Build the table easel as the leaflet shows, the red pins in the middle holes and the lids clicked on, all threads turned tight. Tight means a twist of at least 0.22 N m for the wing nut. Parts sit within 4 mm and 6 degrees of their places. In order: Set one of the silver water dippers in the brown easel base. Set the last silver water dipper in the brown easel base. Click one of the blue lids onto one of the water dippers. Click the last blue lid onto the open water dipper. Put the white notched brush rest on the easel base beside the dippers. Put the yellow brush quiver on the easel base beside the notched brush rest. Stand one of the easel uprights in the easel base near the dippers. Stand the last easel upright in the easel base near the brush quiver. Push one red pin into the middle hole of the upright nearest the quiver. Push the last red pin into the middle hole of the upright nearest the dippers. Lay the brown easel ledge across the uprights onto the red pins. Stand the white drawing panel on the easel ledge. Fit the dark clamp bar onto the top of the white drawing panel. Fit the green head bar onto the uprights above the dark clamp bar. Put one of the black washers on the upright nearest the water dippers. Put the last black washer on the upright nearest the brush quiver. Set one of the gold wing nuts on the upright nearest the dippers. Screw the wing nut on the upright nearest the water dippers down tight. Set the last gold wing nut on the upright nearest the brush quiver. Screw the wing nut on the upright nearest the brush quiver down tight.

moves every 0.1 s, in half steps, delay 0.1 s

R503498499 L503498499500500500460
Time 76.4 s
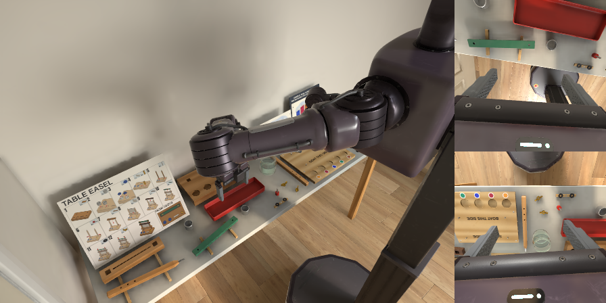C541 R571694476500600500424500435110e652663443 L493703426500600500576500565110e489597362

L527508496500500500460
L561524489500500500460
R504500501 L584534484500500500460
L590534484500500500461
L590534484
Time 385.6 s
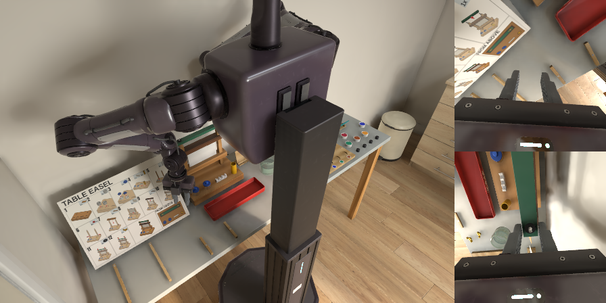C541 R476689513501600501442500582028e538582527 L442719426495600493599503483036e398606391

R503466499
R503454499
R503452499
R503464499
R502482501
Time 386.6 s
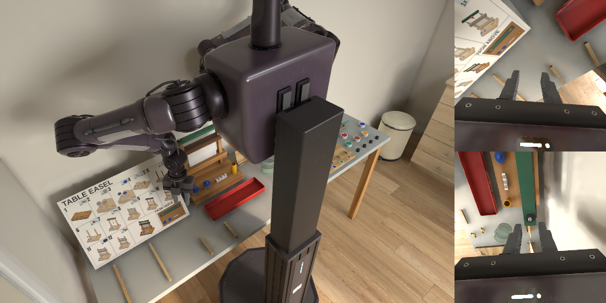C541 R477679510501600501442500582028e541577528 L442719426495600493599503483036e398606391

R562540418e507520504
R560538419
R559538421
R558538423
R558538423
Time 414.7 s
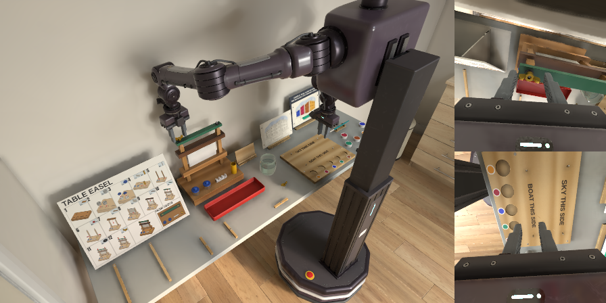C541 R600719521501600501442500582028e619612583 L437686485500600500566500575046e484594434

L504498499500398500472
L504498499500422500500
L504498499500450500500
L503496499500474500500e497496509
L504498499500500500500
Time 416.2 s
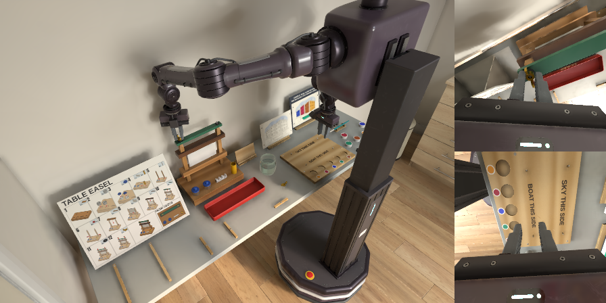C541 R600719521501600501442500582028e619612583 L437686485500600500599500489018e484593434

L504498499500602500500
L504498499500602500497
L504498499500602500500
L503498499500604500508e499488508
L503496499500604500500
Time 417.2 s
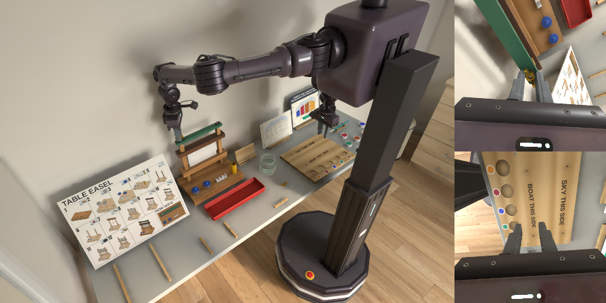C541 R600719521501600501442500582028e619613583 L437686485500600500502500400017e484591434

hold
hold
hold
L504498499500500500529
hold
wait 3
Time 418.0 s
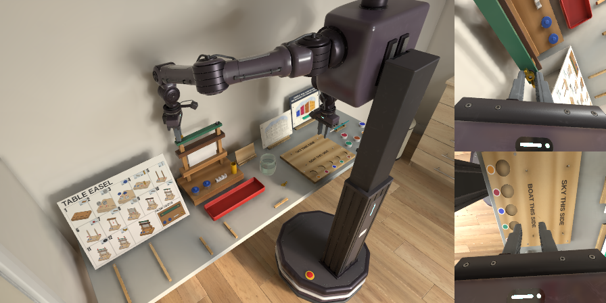C541 R600719521501600501442500582028e619613583 L437686485500600500502500400017e484591434

hold
hold
hold
L503496499500492500500
L503498499500476500500
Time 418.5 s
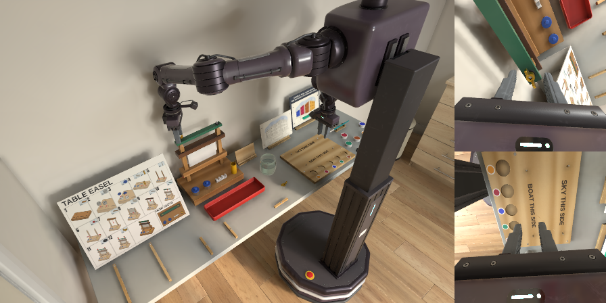C541 R600719521501600501442500582028e619613583 L437686485500600500503500400046e484591434

L504498499500450500500
L504498499499418502500
L504498499499400502500
L504498499500396500500
L503498499500394500500
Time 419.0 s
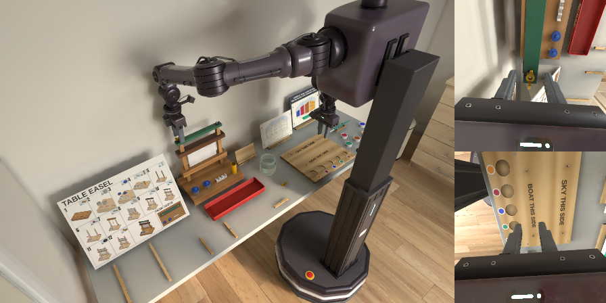C541 R600719521501600501442500582028e619613583 L437686485500600500565500424046e484592434

L503498499500394500500
L504498499500396500500
L504498499500394500500e497500508
L504496499500394500500
L502496501500394500500
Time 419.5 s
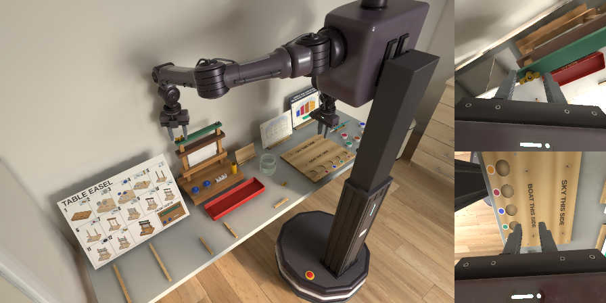C541 R600719521501600501442500582028e619613583 L437686485500600500599500515046e484593434

L503498497500394500500
L504498499500394500500
L504498499500394500500
L504498499499396502500
L503498499499410502472
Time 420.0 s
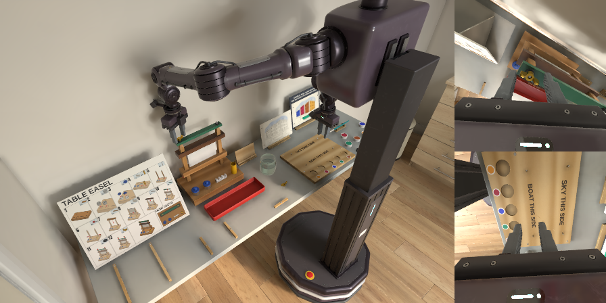C541 R600719521501600501442500582028e619613583 L437686485500600500540500592046e485595433

L503498499500436500500
L504498499500462500500e497496509
L504496501500484500500
L503496499500520500500
L505498498500566500500
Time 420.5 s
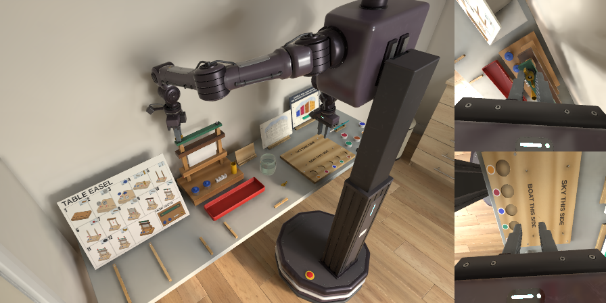C541 R600719521501600501442500582028e619613583 L437686485500600500505500600018e485595434

L504498499500594500497
L504498499500602500500
L503498499500602500500
L503498499500604500500
L504498499500604500500
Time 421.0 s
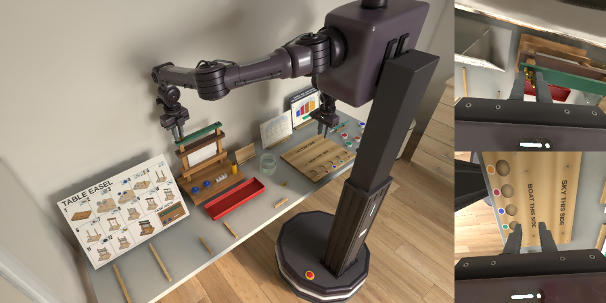C541 R600719521501600501442500582028e619613583 L437686485500600500584500554015e485594433

L504498499500602500500
L503498499500602500503e497490509
L503498499500602500500
L504496501500604500500
L504496501500602500500
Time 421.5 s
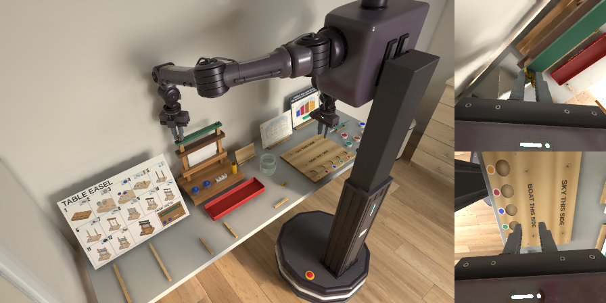C541 R600719521501600501442500582028e619613583 L437686485500600500592500460015e484592434

L504496499500602500503
L505498498500604500500
L504498499500602500497
L504498499500602500500
L503498499500580500527
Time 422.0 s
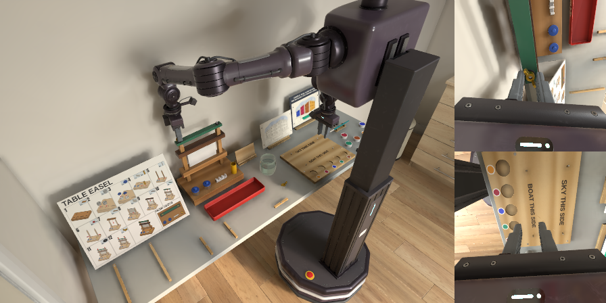C541 R600719521501600501442500582028e619613583 L437686485500600499528499404019e484592434

L503498499500538500500e499492508
hold
hold
hold
hold
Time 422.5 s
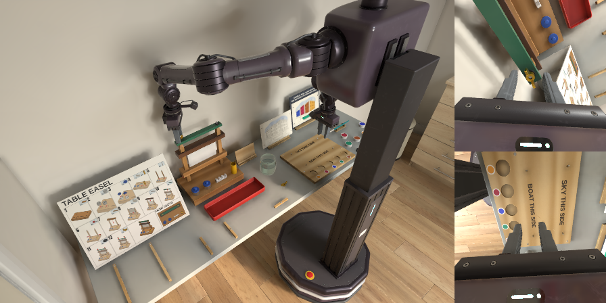C541 R600719521501600501442500582028e619613583 L437686485500600500502500400046e484591434

L504498499500490500500
L504498499500476500500
L503498499500450500500
L502498501500418500500
L504498499499400502500
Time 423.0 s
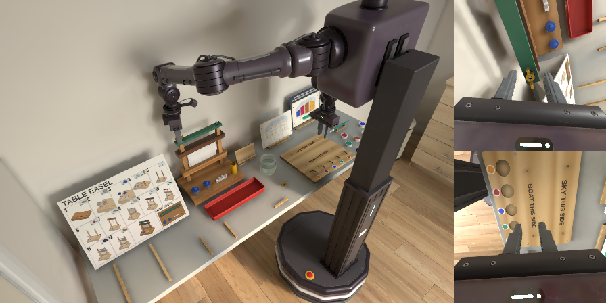C541 R600719521501600501442500582028e619613583 L437686485501600500531499405046e484591434

L504496499499396502500
L504498499500396500500
L503498499500394500500
L503498499500394500500
L504498499500394500500e497500508
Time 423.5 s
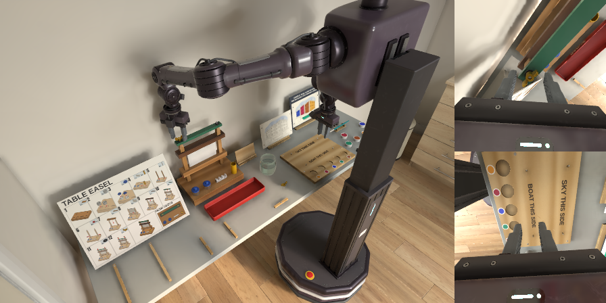C541 R600719521501600501442500582028e619613583 L437686485501600500599499484046e484594434

L504496499499394502500
L504496501499394502500
L504498499500394500500
L503498499500396500500
L503498499500396500500
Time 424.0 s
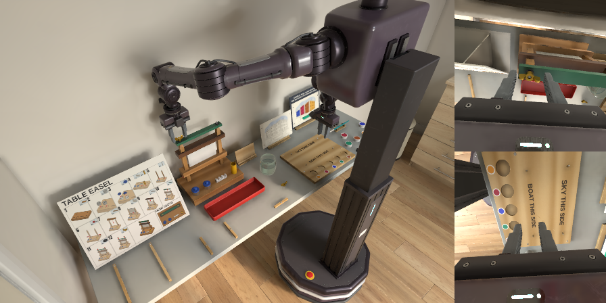C541 R600719521501600501442500582028e619613583 L437686485500600500573500569046e484594434

L504498499500394500500
L504498499500408500472
L504496499499436502500
L504498499499464502500e498496506
L503498499502484501500
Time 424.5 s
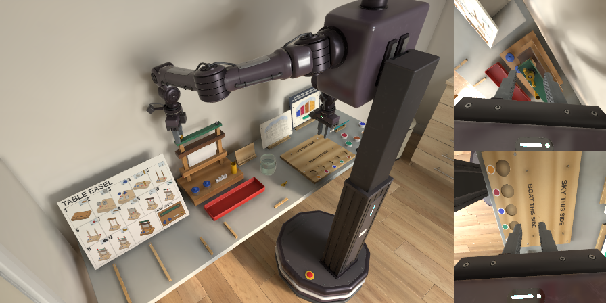C541 R600719521501600501442500582028e619613583 L437686485500600499500501600046e485595433

hold
L504498499500500500500
L504498499
hold
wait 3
L503498499500544500500
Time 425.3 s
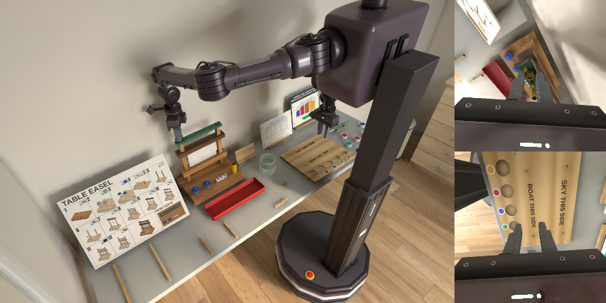C541 R600719521501600501442500582028e619613583 L437686485500600500498500600018e485595433

L503498499500588500500
L504496499500602500497
L504496499500602500509
L503496499500602500500
L503496499500602500500
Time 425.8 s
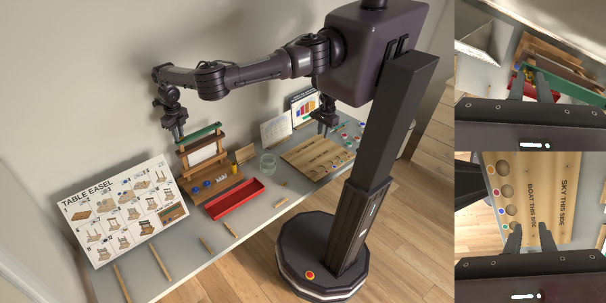C541 R600719521501600501442500582028e619613583 L437686485501600500572500570018e484594434

L504498499500602500500e496492511
L504498499500602500500
L504498501502602501500
L504498501502602501500
L503498499500604500500
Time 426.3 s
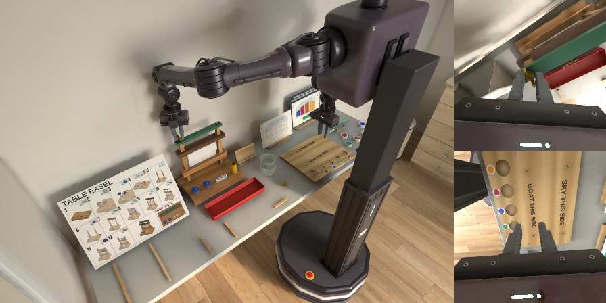C541 R600719521501600501442500582028e619613583 L437686485501600500598499480017e484593434

L503498499500604500500
L504498499500602500500
L504496499500602500500
L504496499500602500500e497490509
L504498499502596501528
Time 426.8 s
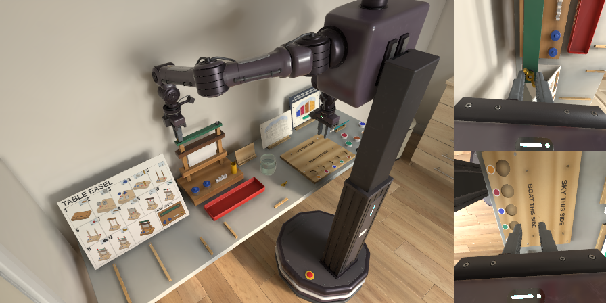C541 R600719521501600501442500582028e619613583 L437686485501600500546499411017e484592434

L504498499502560501500
L504498499500520500500
hold
hold
hold
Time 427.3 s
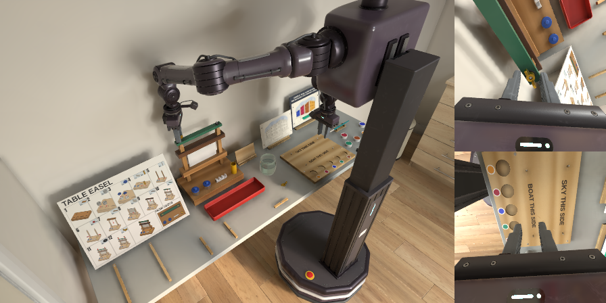C541 R600719521501600501442500582028e619613583 L437686485501600500502500400045e484591434

L503496499499496502500
L503498499499484502500
L505498498500466500500
L505498498500434500500
L503498499500406500500
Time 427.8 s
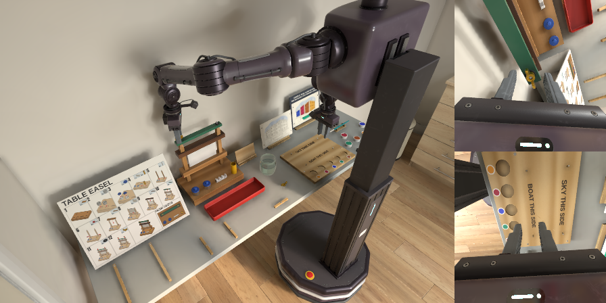C541 R600719521501600501442500582028e619613583 L437686485500600500522500402045e484592434

L502498501500396500500
L504498501500396500500
L504498499500396500500e501502504
L503496499499394502500
L504496499499394502500
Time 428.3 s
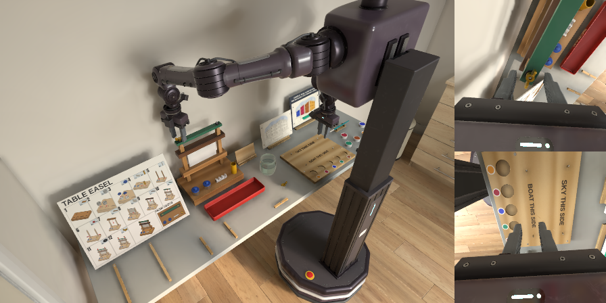C541 R600719521501600501442500582028e619613583 L437686485500600500593500464045e484593434

L505498498500394500500
L504498499500394500500
L503498499500394500500
L503498499500394500500e497502509
L504498499500394500500
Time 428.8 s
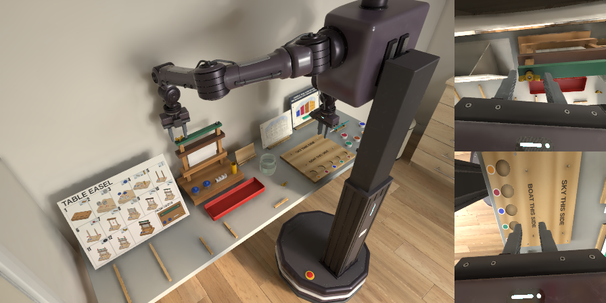C541 R600719521501600501442500582028e619613583 L437686485500600500585500552045e484595434

L504496501500394500500
L505498498500398500472
L503498499499422502500
L503498499499450502500
L504498499500476500500
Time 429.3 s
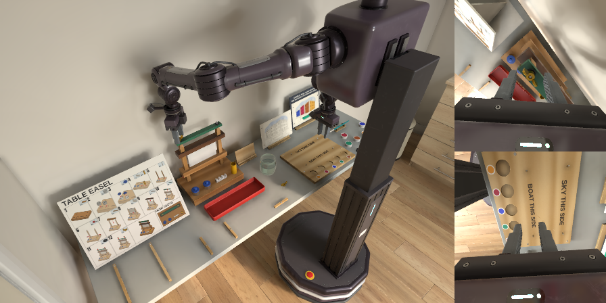C541 R600719521501600501442500582028e619613583 L437686485500600500505500600045e485596433

L504498499500500500500
L502496501502542501500
L502496501502582501500
L504496499500600500500e497492509
L504496499500602500500
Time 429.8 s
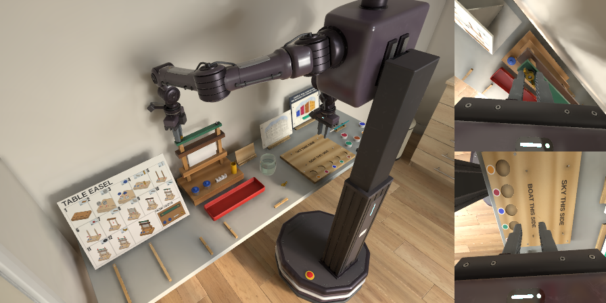C541 R600719521501600501442500582028e619612583 L437686485500600500539500592018e485595433

L504496499500602500500
L504498499500602500500
L503498499500604500500
L503498499500604500500
L504498499500602500500
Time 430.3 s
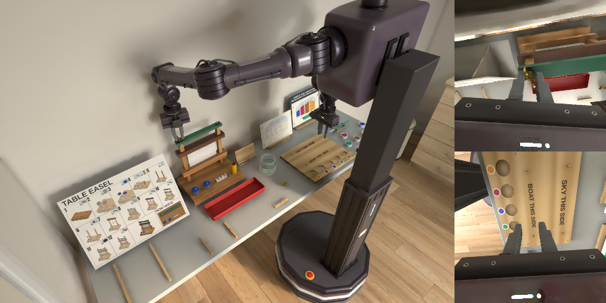C541 R600719521501600501442500582028e619612583 L437686485501600500598499518018e484594434

L504498499500602500500e497490509
L504498501500602500500
L504498501502602501500
L504498499502604501500
L505496498500604500500
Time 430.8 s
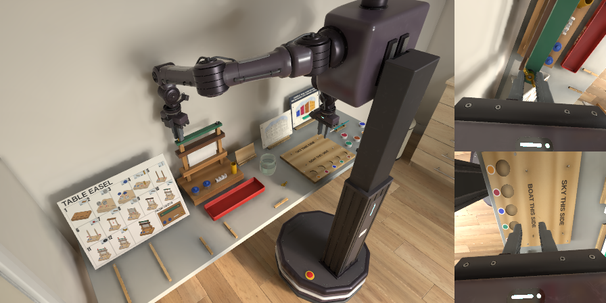C541 R600719521501600501442500582028e619612583 L437686485501600500577500436018e484592434

L503496499500602500500
L502498501500594500500
L504498499500560500500
hold
hold
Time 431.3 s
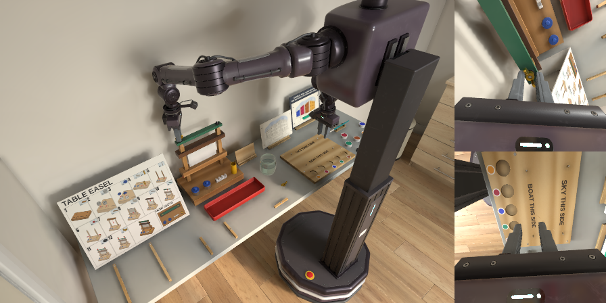C541 R600719521501600501442500582028e619612583 L437686485501600500503500400018e484591435

hold
L504498499499500502528
hold
hold
hold
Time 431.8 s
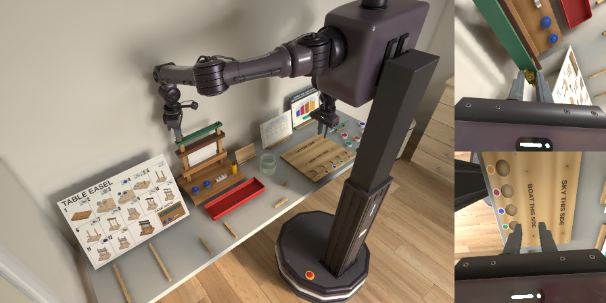C541 R600719521501600501442500582028e619612583 L437686485500600499502499400018e484591434

hold
L503496499
hold
hold
L504498499502492501500
L506498502502476501500
